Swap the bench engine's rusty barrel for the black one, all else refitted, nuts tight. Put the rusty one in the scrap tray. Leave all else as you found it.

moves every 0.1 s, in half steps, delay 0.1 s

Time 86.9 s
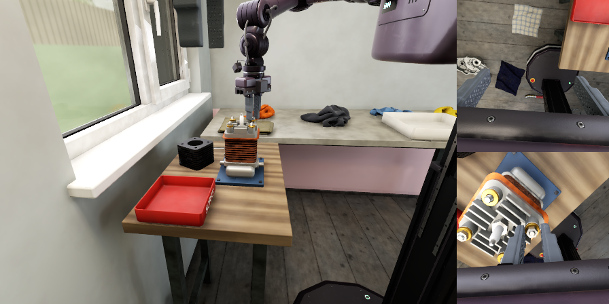C523 R518549436500600500590500544020e563454488 L494497323500600500514500599110e542416267

R504500499500614500500e498510498
R502500500500614500500
R502498500500614500500
R502498500500614500500e493492495
R502500498500614500500
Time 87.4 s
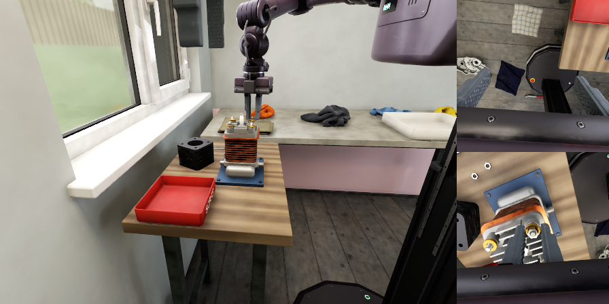C523 R518549436500600500580500441020e563456489 L494497323500600500514500599110e542416267

R502498498500614500500e495500497
R502498500500614500500
R502498500500614500500e500506502
R504498499500608500480
R502500500500566500500
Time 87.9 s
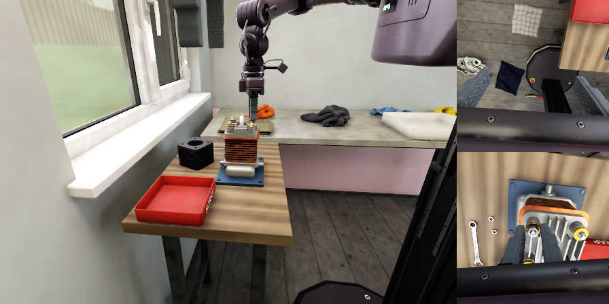C523 R518549436500600500485500401020e563457489 L494497323500600500514500599110e542416267

R502500500500522500500
hold
hold
hold
R502498502500492500500
